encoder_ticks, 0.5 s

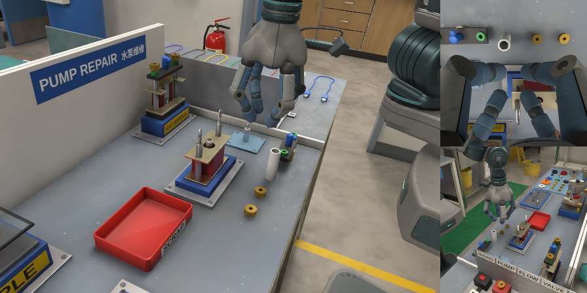R joints 10 -60 2 116 0 63 -7, 426 211 149, 0 0 -100, 54 84 0, 32, tips 0 -25 157, 25 0 157, 0 25 157, -26 0 157. Torso joints 537. Camera 186 699 408, 47 -70 -54, -80 -60 7
2167,1360,2068,3363,2047,2762,1966,32,0,-25,157,25,0,157,0,25,157,-26,0,157,537

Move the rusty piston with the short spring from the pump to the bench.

2085,1480,2242,3138,2050,2814,1927,31,0,-25,157,25,0,157,0,25,157,-26,0,157,537
